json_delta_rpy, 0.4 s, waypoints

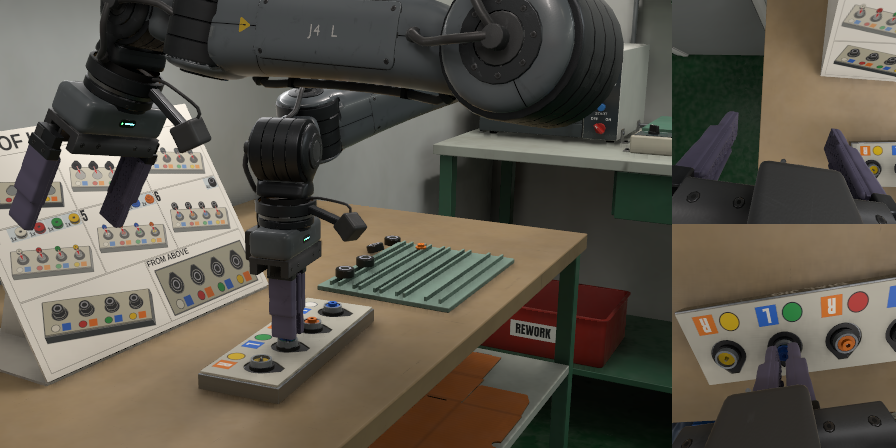R 240 51 50, 0 0 -100, 13 -99 0, 10. L 326 295 228, 42 11 -90, -12 -98 -18, 94. Base. Camera -308 916 430, 47 -85 -24, -87 -49 0

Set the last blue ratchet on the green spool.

{"right": {"position": {"x": 0.0, "y": -0.4, "z": -4.4}, "rotation": {"roll": 0.1, "pitch": 0.0, "yaw": 0.0}, "grip": 0.00}, "left": {"rotation": {"roll": -0.1, "pitch": 0.1, "yaw": 0.1}}, "base": {"forward": -0.2, "left": -0.2, "turn_left": 0.0}}
